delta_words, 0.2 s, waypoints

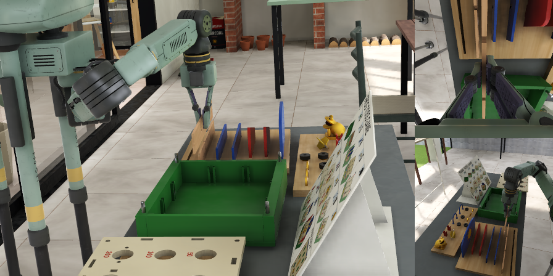R -46 466 1696, 1 100 1, 99 -1 -14, 5. Base. Camera 611, -2 29 96, 100 7 0

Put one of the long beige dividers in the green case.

R right 13 up 19 near 49 tipnear 1 cw 1 close 5 B500500500
